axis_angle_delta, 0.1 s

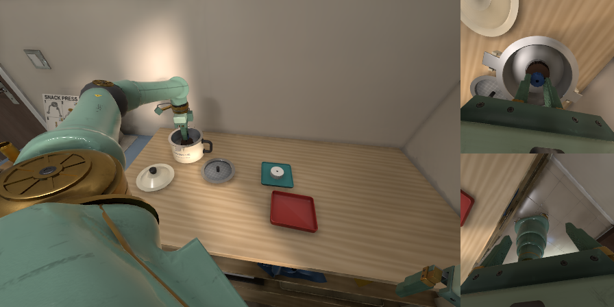R 382 -152 190, 0 0 -100, 0 -100 0, 110. L 390 677 110, -1 0 -100, 62 79 0, 26. Base. Head 48 42. Camera 107 62 577, 50 55 -67, 74 -67 0

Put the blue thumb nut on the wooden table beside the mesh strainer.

right position: 0.0 0.0 0.0
left position: 0.0 0.0 0.1; rotation: -0.31 0.11 -0.95 0.2; gripper: 1.4
base: 0.0 0.0 0.0
head: -0.2 0.0
